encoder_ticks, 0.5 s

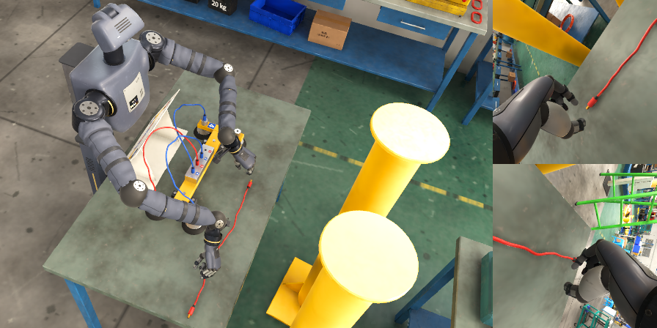R joints 76 35 -107 59 54 -78 50, 597 -427 905, -49 -43 -76, 84 -48 -27, 15, tips 15 25 124, 15 68 125, 7 43 74, -10 40 66, -21 39 60. L joints 70 22 -94 89 37 -75 62, 581 75 928, -5 27 -96, -98 17 10, 15, tips 15 -26 124, 15 -68 125, 6 -44 74, -10 -40 66, -21 -39 60. Torso joints 801. Base. Camera 862 -1107 2478, -14 61 -78, 93 35 11
2917,2449,832,2714,2662,1158,2614,15,15,25,124,15,68,125,7,43,74,-10,40,66,-21,39,60,2850,2301,983,3058,2471,1190,2749,15,15,-26,124,15,-68,125,6,-44,74,-10,-40,66,-21,-39,60,801,0,0,2048

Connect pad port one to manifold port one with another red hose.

2943,2612,779,2901,2434,1333,2658,15,15,25,124,15,67,125,6,43,74,-10,40,66,-21,39,59,2856,2196,912,2977,2355,1069,2790,15,15,-25,124,14,-68,125,6,-44,74,-10,-40,65,-21,-39,60,801,0,0,2048
